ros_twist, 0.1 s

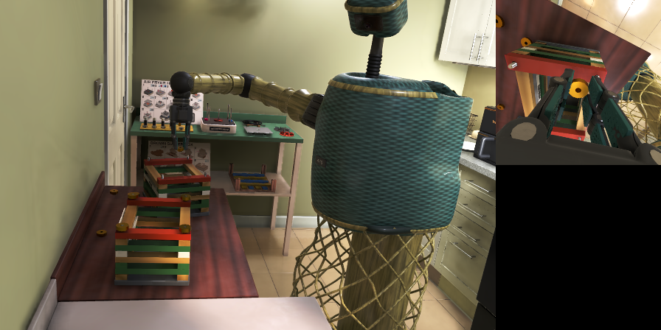R 563 -408 201, 3 18 -98, -99 11 -1, 25. Base. Camera 991 1165 626, -40 -87 -29, -92 39 9

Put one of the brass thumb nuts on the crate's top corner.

twist: {linear: {x: -0.065, y: 0.027, z: 0.002}, angular: {x: 0.00, y: 0.00, z: 0.00}}
gripper: {position: 0.000}
cmd_vel: {linear: {x: 0.000, y: 0.000}, angular: {z: 0.00}}
